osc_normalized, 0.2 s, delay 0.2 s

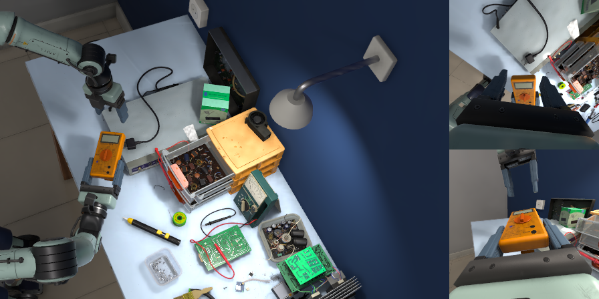R 357 168 113, 23 96 15, 93 -27 24, 75. L 377 286 196, 19 -7 -98, 85 -49 20, 69. Camera 426 -664 1654, 15 49 -86, 99 -10 12

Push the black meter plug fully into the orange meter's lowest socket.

[-0.022, -0.030, -0.033, -0.076, 0.049, 0.180, -0.39, -0.007, 0.114, -0.136, 0.201, -0.050, 0.032, -0.12]
